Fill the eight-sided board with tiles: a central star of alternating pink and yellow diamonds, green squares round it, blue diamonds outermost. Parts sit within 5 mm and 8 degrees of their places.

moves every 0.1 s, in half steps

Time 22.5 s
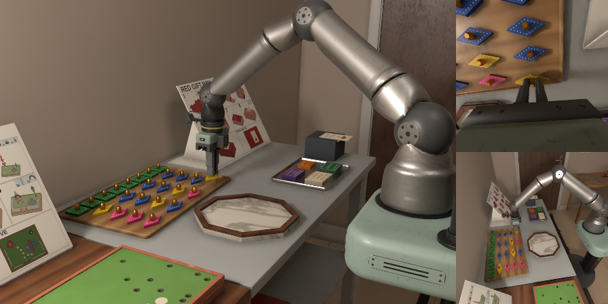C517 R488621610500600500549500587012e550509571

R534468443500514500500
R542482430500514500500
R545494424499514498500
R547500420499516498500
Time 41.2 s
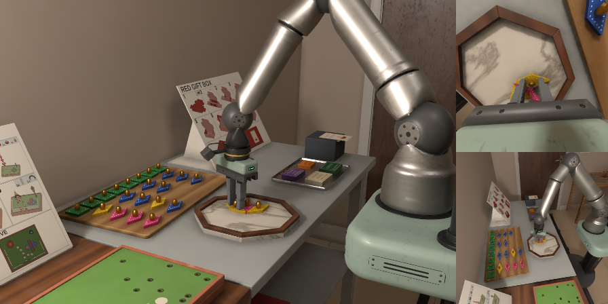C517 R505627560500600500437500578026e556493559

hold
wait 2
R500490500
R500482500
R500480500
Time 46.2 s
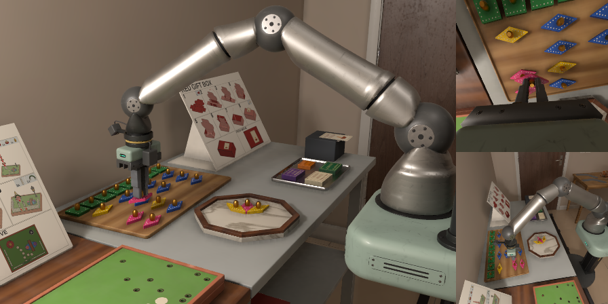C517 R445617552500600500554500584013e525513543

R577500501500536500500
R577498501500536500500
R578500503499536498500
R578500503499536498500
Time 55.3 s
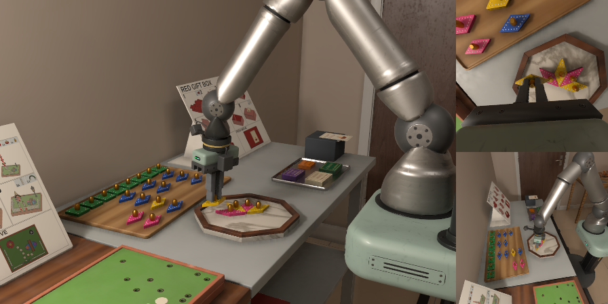C517 R491617548496600504573500568012e549485535

R564510491500510500500
R539520492499508498500
R518516497
hold
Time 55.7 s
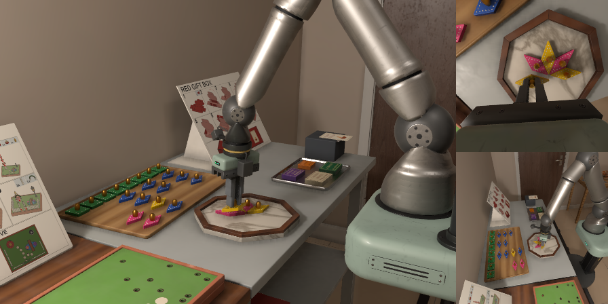C517 R503620546496600504578500563012e551484534

R501500502
hold
hold
hold
hold
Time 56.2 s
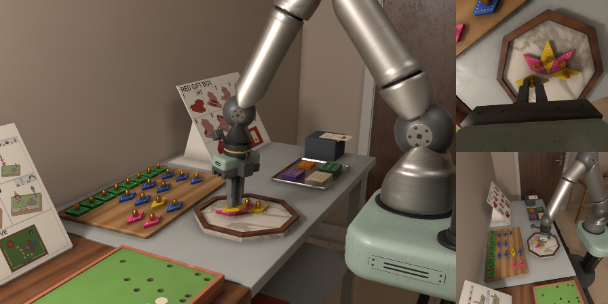C517 R503620546497600504578500563012e551484534

R500514500
R500526500
R500526500
R500520500
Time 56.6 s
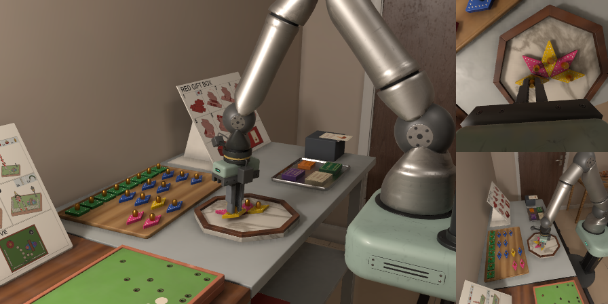C517 R503624546497600504578500563012e548486535

R500516503
R498512504
R500506503
R500502500
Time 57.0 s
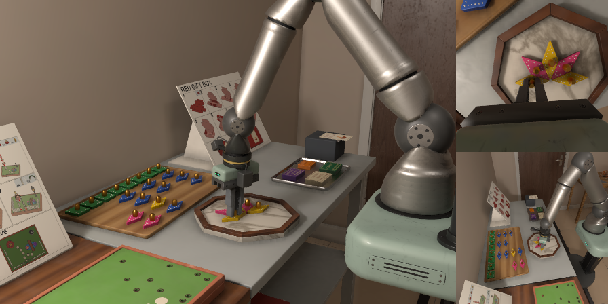C517 R503626547497600504578500563012e546487535

hold
hold
R500502500500500500514
hold
hold
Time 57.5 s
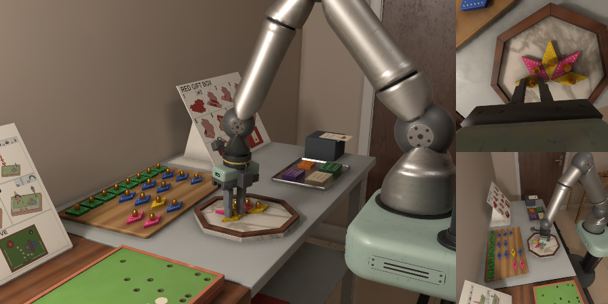C517 R503626547497600504578500563026e546488535

hold
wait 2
R500482500
R497464500
R489460499500494500500
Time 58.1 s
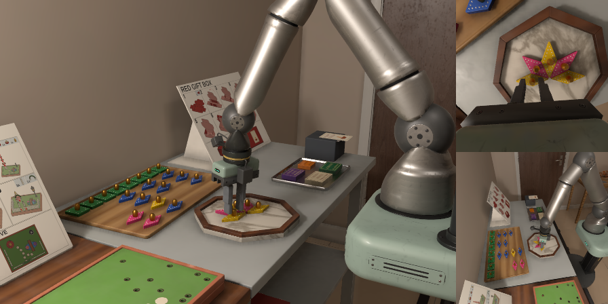C517 R503623547497600504578500563026e548485534

R472468496499488498500e515492509
R445482495499484498500
R424496493499480498500
R403500489499478498500
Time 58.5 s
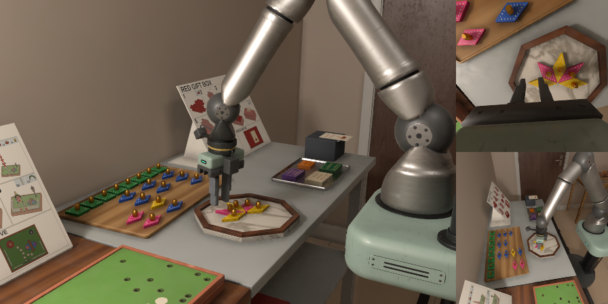C517 R494618546497600503571500570026e547487537

R395500488499478498500
R392500488499478498500
R393500489499478498500
R400500489499478498500
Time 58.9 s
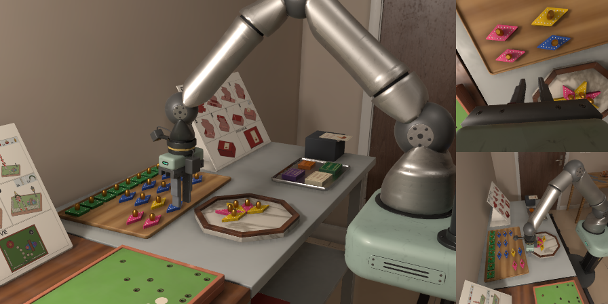C517 R471618543499600501559500581026e535498538

R413504492499478498500
R437514493499482498500
R462524497498486501500
R483518498
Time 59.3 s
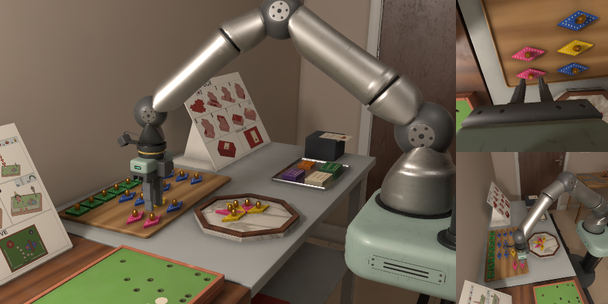C517 R454621541500600500545500589026e527508540

R494506499500498500500
hold
hold
hold
hold
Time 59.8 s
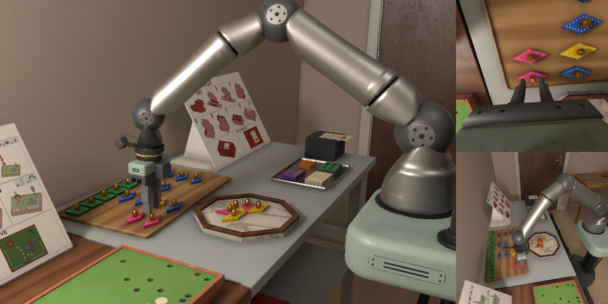C517 R453622541500600500544500590026e526509540

R501516502
R502532499
R502532499
R500520500
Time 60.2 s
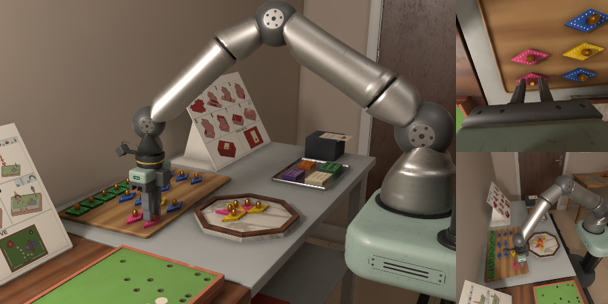C517 R454627541500600500544500590026e524512540

hold
hold
R500500500500500500474
hold
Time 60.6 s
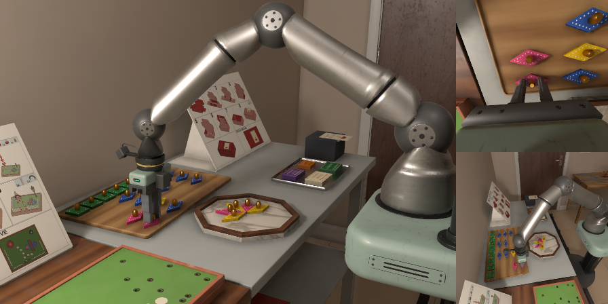C517 R453628541500600500544500590012e524512540

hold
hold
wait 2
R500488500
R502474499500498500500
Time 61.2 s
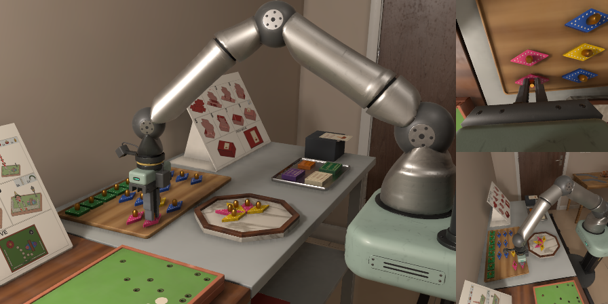C517 R453626541500600500544500590012e524512540

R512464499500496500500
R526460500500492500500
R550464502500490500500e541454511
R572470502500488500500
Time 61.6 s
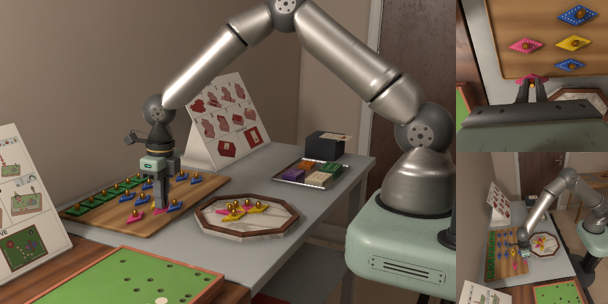C517 R459619541500600500539500592013e530504541

R588482503500486500500
R597494501499486498500
R600500501499486498500
R601500503500486500500
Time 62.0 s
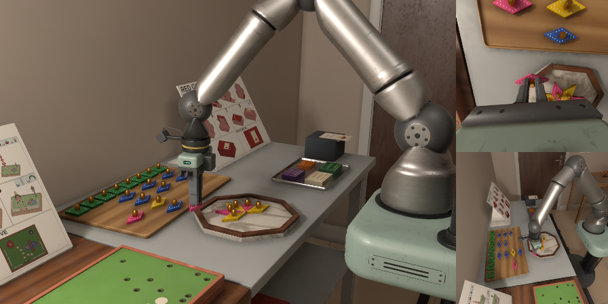C517 R483617542500600500528500596012e542492541

R601500503500486500500
R600500501499486498500
R592500502500486497500
R580502501502486499500
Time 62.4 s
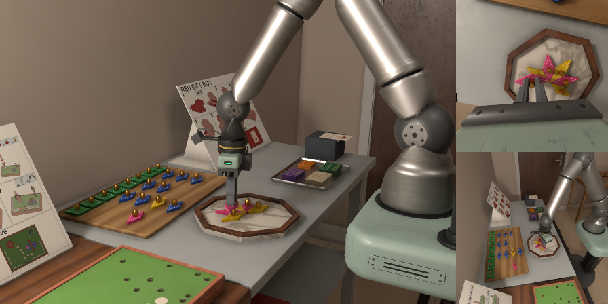C517 R504617542500600500517500599012e554484541

R557512501500488500500
R536520500499492498500
R516516501499496498500
R504506499500498500500
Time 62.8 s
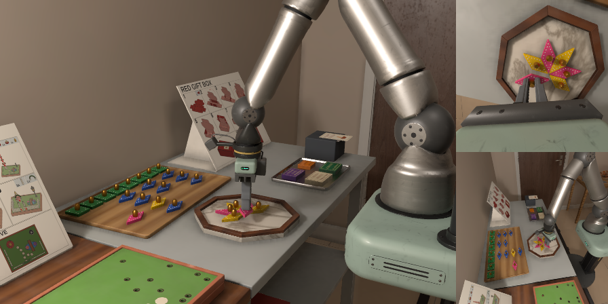C517 R510620542500600500512500599012e556483541

R500500500
hold
hold
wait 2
R500512500
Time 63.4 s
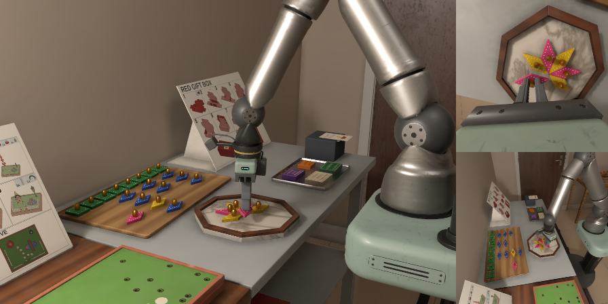C517 R510620542500600500512500599012e556483541

R498524501
R498526501
R500520500
R500516500
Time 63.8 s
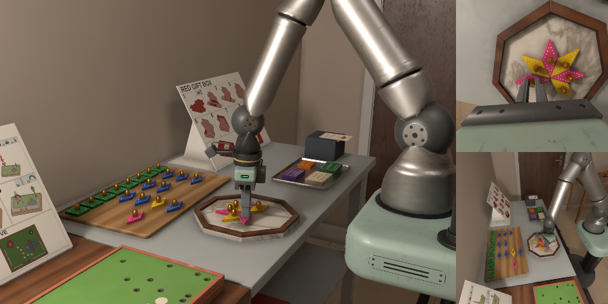C517 R510625542500600500512500599012e552486542

R498512501
R497506502
hold
hold
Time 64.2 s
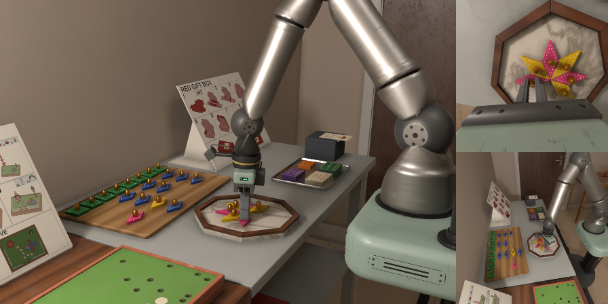C517 R510626543500600500512500599012e551487542

R500502500500500500514
hold
hold
hold
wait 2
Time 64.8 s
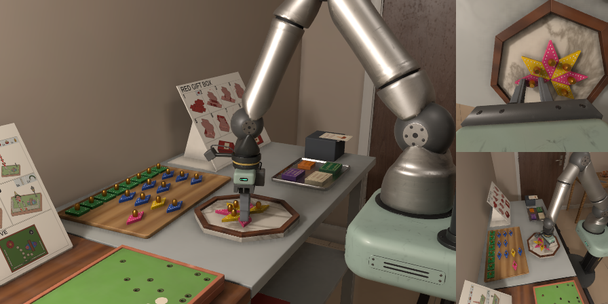C517 R510626543500600500512500599026e551487542

R500482500
R498466501
R491462505500502500500
R480468510500504500500
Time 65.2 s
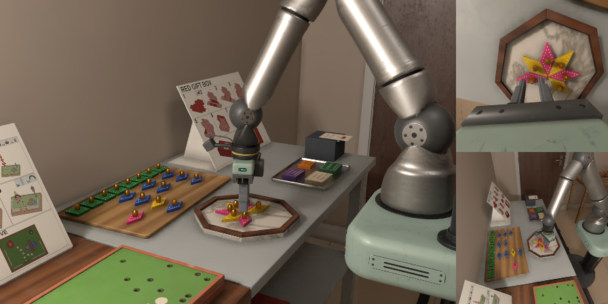C517 R509621543500600500512500599026e555484542

R459480519500508500500e501506514
R439494529500510500500
R425502538500510500500
R419500540500510500500
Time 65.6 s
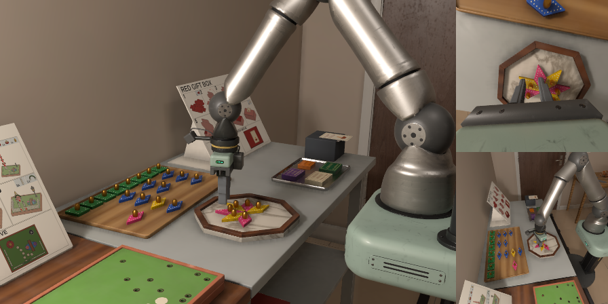C517 R497618549500600500519500598026e552488546

R417500539500510500500
R415500541500510500500
R416500542501510502500
R416500542501510502500
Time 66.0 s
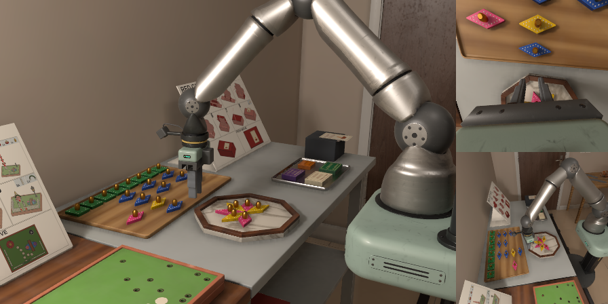C517 R476618559500600500527500596026e543497550

R417500539500510500500
R418500541500510500500
R424500539501510502500
R433504532501510502500
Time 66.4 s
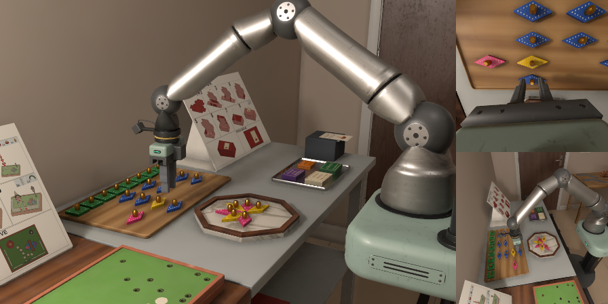C517 R459618568500600500535500594026e534508553

R453514524501508502500
R471524515501506502500
R486518505
R496506501
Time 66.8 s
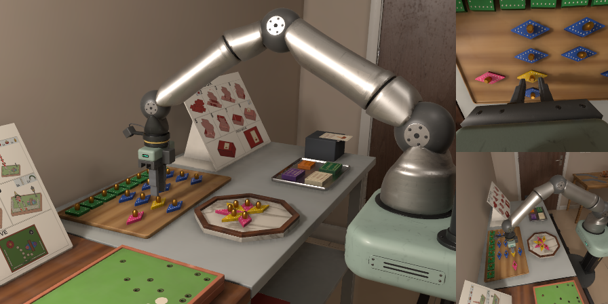C517 R453622570500600500538500593026e529516553

hold
hold
hold
R500516500
R500532500
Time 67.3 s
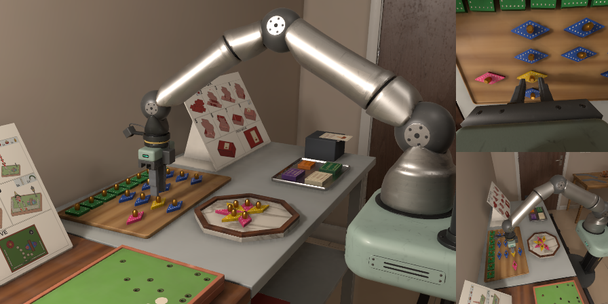C517 R453622570500600500538500593026e528516554

R500530500e494520512
R500518500e497514510
R501510502
R500504500
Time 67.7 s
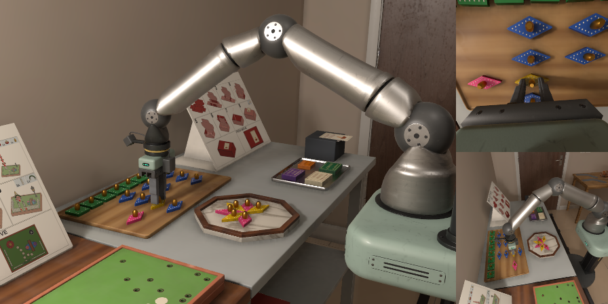C517 R453628570500600500538500593026e527519555

hold
R500500500500500500474
hold
hold
